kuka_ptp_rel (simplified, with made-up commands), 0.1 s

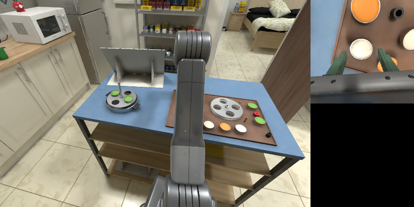R joints -17 52 57 0 71 73, 684 125 58, 0 0 -100, -83 -56 0, 66. Torso joints 406. Base. Camera -89 32 616, 70 28 -66, 37 -93 0

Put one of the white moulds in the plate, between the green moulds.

PTP_REL {A1 0.09, A2 0.63, A3 0.03, A4 0.00, A5 -0.65, A6 -0.09}
